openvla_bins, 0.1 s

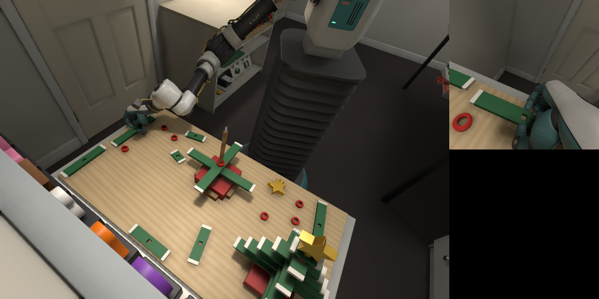R -338 -70 828, -29 81 51, -83 -48 28, 13, tips 17 26 106, 17 65 108, 7 43 72, -10 40 63, -21 39 57. Base. Camera 637, 11 -63 -77

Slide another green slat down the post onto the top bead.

128 128 128 128 128 128 0 128 130 127 128 126 127 128 128 127 128 128 127 128 129 127 128 128 128
